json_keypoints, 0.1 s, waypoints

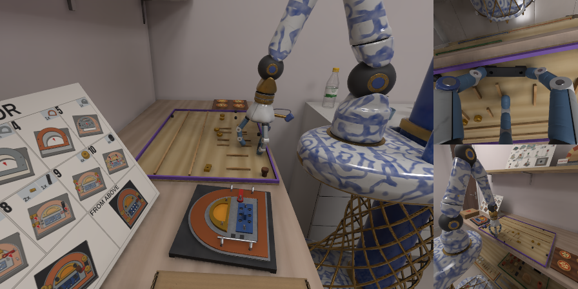R 363 -34 25, 11 -2 -99, 65 76 6, 69, tips 0 -45 147, 39 24 147, -31 18 145. Base. Camera 451 669 348, 5 -90 -42, -100 -6 1
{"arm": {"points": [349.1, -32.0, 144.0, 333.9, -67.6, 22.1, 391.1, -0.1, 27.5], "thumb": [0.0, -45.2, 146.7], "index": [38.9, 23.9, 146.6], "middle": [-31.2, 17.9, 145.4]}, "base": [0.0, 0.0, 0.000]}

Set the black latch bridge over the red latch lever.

{"arm": {"points": [347.7, -31.9, 166.9, 336.6, -62.4, 45.5, 384.6, -5.7, 49.7], "thumb": [0.0, -39.7, 145.7], "index": [34.4, 16.9, 145.6], "middle": [-33.2, 18.8, 145.4]}, "base": [0.3, -0.6, 0.000]}
